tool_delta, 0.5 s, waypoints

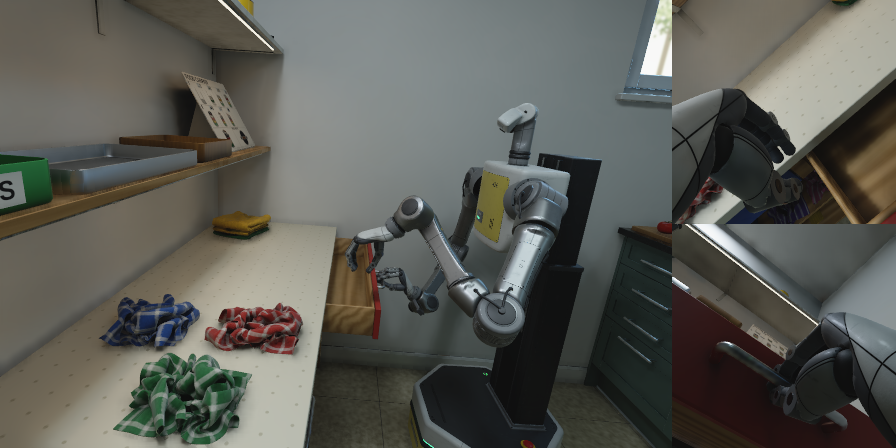R 216 599 1398, -100 5 4, -5 -100 0, 0, tips 18 45 133, 25 53 135, 7 49 133, -12 53 130. L 107 410 1045, -13 99 3, 97 14 -21, 26, tips 15 -30 134, 25 -72 136, 7 -72 135, -11 -72 132. Base. Camera 1313, 2 26 97, 100 -7 0

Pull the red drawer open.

R501502489500500500501t504534482i494481491m499494496r500498499 L500500500500500500501t500501500i500500500m500500500r500501500 B500500500
